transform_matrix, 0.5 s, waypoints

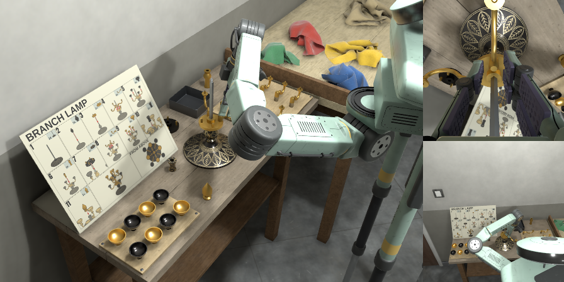R 619 -108 155, 21 10 -97, -40 92 0, 26. Base. Camera 405 1016 981, 17 -75 -64, -97 -24 2
matrix: -0.891 -0.402 0.212 0.619 -0.391 0.916 0.096 -0.108 -0.233 0.003 -0.973 0.155; gripper: 0.026
base: 0.000 0.000 0.000

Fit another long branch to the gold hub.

matrix: -0.685 -0.708 0.171 0.548 -0.685 0.706 0.177 -0.184 -0.246 0.004 -0.969 0.188
